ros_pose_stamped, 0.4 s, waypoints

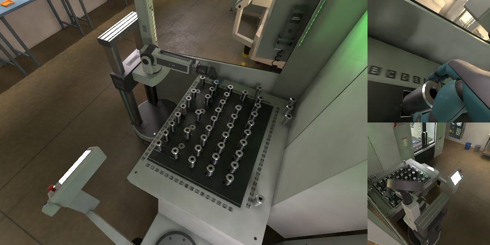R 583 159 58, 0 -1 -100, 47 88 -1, 58, tips 15 10 122, 24 83 123, 6 83 123, -8 29 69, -17 31 60. Base. Camera 868 -1031 1216, -25 50 -83, 89 45 0
pose: {position: {x: 0.5833, y: 0.1593, z: 0.0576}, orientation: {x: -0.244, y: -0.970, z: 0.003, w: 0.001}}
gripper: {position: 0.0581}
thumb: {thumb_x: 0.0150, thumb_y: 0.0096, thumb_z: 0.1218}
index: {index_x: 0.0243, index_y: 0.0828, index_z: 0.1227}
middle: {middle_x: 0.0063, middle_y: 0.0827, middle_z: 0.1226}
ring: {ring_x: -0.0082, ring_y: 0.0290, ring_z: 0.0689}
little: {little_x: -0.0173, little_y: 0.0308, little_z: 0.0602}
base: {forward: 0.0000, left: 0.0000, turn_left: 0.000}

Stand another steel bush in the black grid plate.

pose: {position: {x: 0.5833, y: 0.1593, z: 0.0666}, orientation: {x: -0.244, y: -0.970, z: 0.003, w: 0.001}}
gripper: {position: 0.0623}
thumb: {thumb_x: 0.0151, thumb_y: 0.0080, thumb_z: 0.1221}
index: {index_x: 0.0238, index_y: 0.0861, index_z: 0.1229}
middle: {middle_x: 0.0063, middle_y: 0.0865, middle_z: 0.1228}
ring: {ring_x: -0.0085, ring_y: 0.0306, ring_z: 0.0747}
little: {little_x: -0.0177, little_y: 0.0318, little_z: 0.0672}
base: {forward: 0.0000, left: 0.0001, turn_left: 0.000}
